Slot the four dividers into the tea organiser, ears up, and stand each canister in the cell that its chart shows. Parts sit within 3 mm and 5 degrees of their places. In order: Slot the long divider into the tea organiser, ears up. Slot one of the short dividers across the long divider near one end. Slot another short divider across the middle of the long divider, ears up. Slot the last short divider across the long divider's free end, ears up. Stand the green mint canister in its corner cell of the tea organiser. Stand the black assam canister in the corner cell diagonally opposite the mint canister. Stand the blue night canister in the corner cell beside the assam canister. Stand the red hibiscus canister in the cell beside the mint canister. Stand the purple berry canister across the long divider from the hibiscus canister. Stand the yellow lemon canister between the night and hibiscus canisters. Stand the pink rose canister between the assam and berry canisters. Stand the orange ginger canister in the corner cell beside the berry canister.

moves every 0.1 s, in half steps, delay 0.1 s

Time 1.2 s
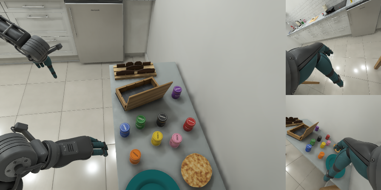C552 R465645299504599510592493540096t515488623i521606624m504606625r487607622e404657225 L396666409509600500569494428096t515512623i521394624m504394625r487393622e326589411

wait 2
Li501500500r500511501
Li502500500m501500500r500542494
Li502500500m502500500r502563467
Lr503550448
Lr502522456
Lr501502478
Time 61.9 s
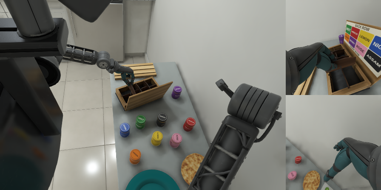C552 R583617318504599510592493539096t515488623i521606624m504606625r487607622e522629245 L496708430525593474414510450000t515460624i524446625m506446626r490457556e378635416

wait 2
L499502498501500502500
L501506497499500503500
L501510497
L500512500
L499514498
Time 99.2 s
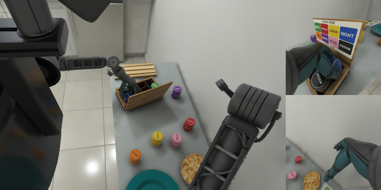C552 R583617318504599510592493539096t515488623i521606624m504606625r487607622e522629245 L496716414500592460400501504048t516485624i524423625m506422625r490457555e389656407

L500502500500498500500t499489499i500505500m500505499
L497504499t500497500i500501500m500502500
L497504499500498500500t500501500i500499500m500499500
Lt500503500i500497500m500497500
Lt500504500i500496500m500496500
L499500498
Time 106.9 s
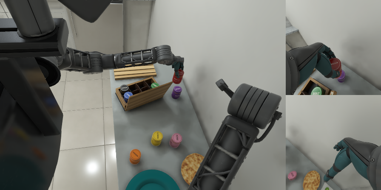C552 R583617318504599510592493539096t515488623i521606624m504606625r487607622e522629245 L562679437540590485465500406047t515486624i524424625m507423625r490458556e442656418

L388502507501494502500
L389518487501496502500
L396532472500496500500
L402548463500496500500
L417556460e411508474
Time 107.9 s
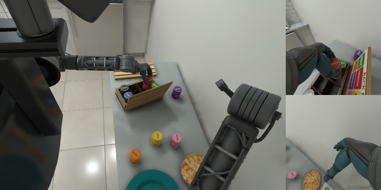C552 R583617318504599510592493539096t515488623i521606624m504606625r487607622e522629245 L523694429541590487469500405047t515486624i524424625m507423625r490458556e403658414

hold
L500500500
hold
hold
L501512497
L504526495
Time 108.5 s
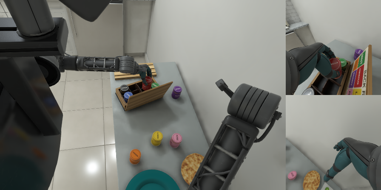C552 R583617318504599510592493539096t515488623i521606624m504606625r487607622e522629245 L522695429540590487469500405047t515486624i524424625m507423625r490458556e403658413

L504540495501498502500
L502546496
L500556500e500510490
L500560500
L500558500
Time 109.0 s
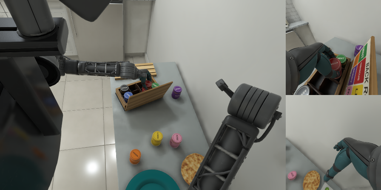C552 R583617318504599510592493539096t515488623i521606624m504606625r487607622e522629245 L523705428540591488470500405047t515486624i524424625m507423625r490458556e404661410

L499550498
L499538498
L498524501
L501510502
Li500507499m499508499r500499500
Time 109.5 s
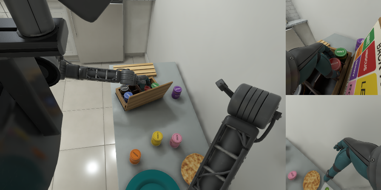C552 R583617318504599510592493539096t515488623i521606624m504606625r487607622e522629245 L523716428540591488470500405047t515486624i524424625m507423625r490458556e404663407

hold
hold
hold
L500500500
hold
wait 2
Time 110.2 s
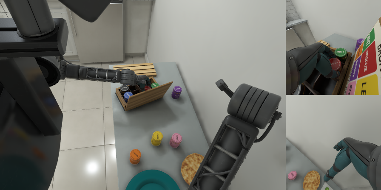C552 R583617318504599510592493539096t515488623i521606624m504606625r487607622e522629245 L523716428540591488470500405047t515486624i524424625m506423626r490457556e405663407

L500500500
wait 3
L500504500500502500500t500489499i499505499m500505499
L497506499500504500500t500497500i500501500m500502500
L497506499500504500500t500501500i500499500m500499500
Lt500503500i500497500m500496500
Lt499504500i500495500m500495500
L500498500t500501500i500499500m500499500
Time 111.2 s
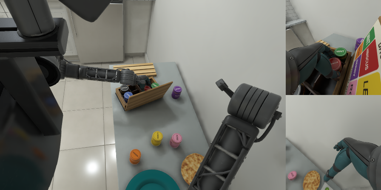C552 R583617318504599510592493539096t515488623i521606624m504606625r487607622e522629245 L523717428540591487468500405052t516488624i524422625m506420626r490457556e404663408

L500484500t500507500i500492500m500492500r500501502
L505468504t500505500r500501505
L530458523500502500500t500503500i499494500m500495500r500501505
L560458544500506500500r500501506
L586462555500514500500r500501505e575482545
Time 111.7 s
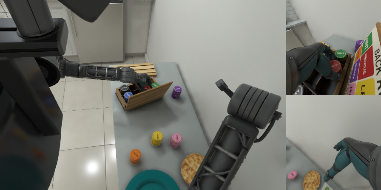C552 R583617318504599510592493539096t515488623i521606624m504606625r487607622e522629245 L526711430540591487468500405066t515494625i524413626m506412626r490458561e409662411

L598468554499520498500r500501504e588478546
L609476546499524498500e598480537
L615486532500526500500
L619496510500528500500r500500501
L616506493500530500500
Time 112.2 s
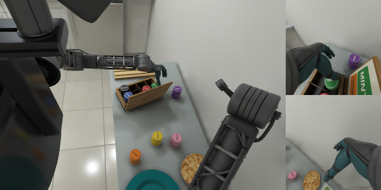C552 R583617318504599510592493539096t515488623i521606624m504606625r487607622e522629245 L552704442537591480451500413066t515494625i524413626m506412626r490460565e433658419

L604520472499528498500
L586528460499522498500
L554530462500514500500
L527524476500506500500
hold
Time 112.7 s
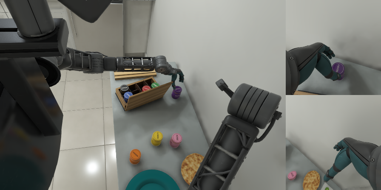C552 R583617318504599510592493539096t515488623i521606624m504606625r487607622e522629245 L572708436533590473436500423066t515494625i524413626m506412626r490459566e450657414

L501506497
hold
hold
hold
L502510499
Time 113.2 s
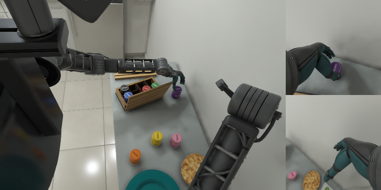C552 R583617318504599510592493539096t515488623i521606624m504606625r487607622e522629245 L573710435533590473436500423066t515494625i524413626m506412626r490459566e452658413

L502520496
L502530496
L501532497t500495500i500504500m500505500
L499532498
L499528498i500504500m500505500
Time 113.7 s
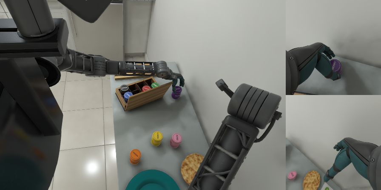C552 R583617318504599510592493539096t515488623i521606624m504606625r487607622e522629245 L574717434533590473436500423059t515490625i524416626m506416626r490459566e453659411

L500518500t500496500i500504500m500505500
Lt500496500i500505500m500506500
Li500505500m500506500
Lt499496500i500505500m500502500
Lt499501500i500505500m500500499
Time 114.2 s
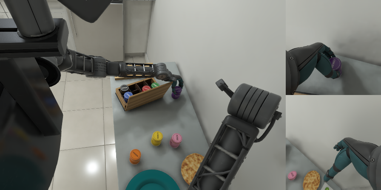C552 R583617318504599510592493539096t515488623i521606624m504606625r487607622e522629245 L574719434533590473436500423050t516487625i524422626m506422626r490459566e454660410

Li500501500m500502499
Lt501494500i500502500m500505499r500500499
Lt501487499i500504499m500507499r500500497
Lt501483498i499506499m500507499
Li499506499m500508498r500500497
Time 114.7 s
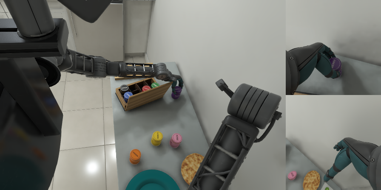C552 R583617318504599510592493539096t515488623i521606624m504606625r487607622e522629245 L574719434533590473436500423048t515486625i524424625m506423625r490459564e454660410

Lt501484498i499508499m500509498r500500497
L500490500r500500497
L498472501r500500497
L491444504
L480414509500498500500i499507499r500499497e465482537
